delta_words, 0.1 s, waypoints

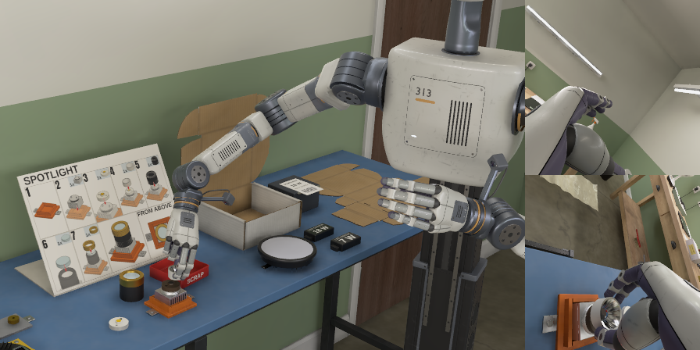R -156 948 1851, -27 96 -5, 20 0 -98, 38, tips 15 19 124, 24 72 125, 6 72 125, -10 41 57, -21 40 52. L 231 521 1340, -96 -10 24, 19 39 90, 96, tips 15 12 123, 21 -106 124, 4 -106 125, -13 -107 122, -28 -104 102. Base. Camera 1043, 2 35 93, 100 -4 0

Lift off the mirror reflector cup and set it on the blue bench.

R right 50 down 6 away 15 ccw 1 close 14t500512498i499496499m500495499r500501499l500501499 L right 1 B500500500
